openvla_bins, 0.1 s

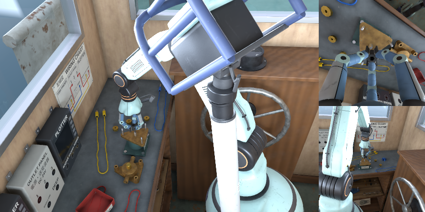R -109 80 1261, 5 76 65, -18 65 -74, 16, tips 0 -16 146, 14 8 146, -14 8 146. Base. Camera 1010, -5 -75 -66

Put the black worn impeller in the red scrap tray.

122 134 116 128 131 131 2 128 128 128 128 128 128 128 128 128 128 128 128
